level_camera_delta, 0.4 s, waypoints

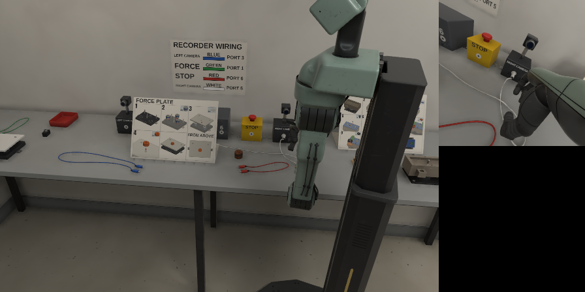R 343 824 1414, -19 98 3, 18 0 98, 31, tips 21 22 131, 21 91 133, 8 53 89, -13 49 80. Base. Camera 1720, 0 51 86, 100 0 0

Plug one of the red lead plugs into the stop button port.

R500500500500500500499t500500500i500500500 B489499612
